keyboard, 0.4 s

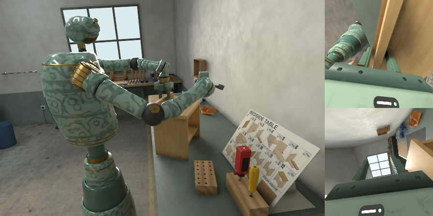R 217 194 1027, 16 1 99, 0 100 -1, 62. L -7 330 1094, -1 100 0, 91 1 -41, 40. Base. Camera 1443, -2 32 95, 100 7 0

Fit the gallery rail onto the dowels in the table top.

L> r9
